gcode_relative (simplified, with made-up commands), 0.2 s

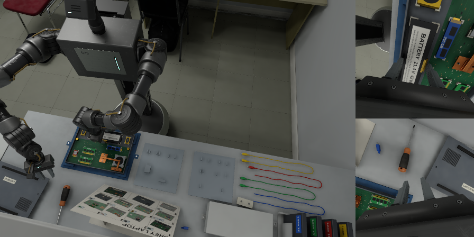R 663 -192 125, 35 4 -94, 48 -87 14, 31. L 395 -11 33, -12 1 -99, 99 -6 -12, 59. Base. Camera 811 457 1239, -43 -5 -90, -13 99 0

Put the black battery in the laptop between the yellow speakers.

T2 G91 G1 X0.0 Y-0.3 Z4.2 A0.0 B-0.5 C0.0 S68.5
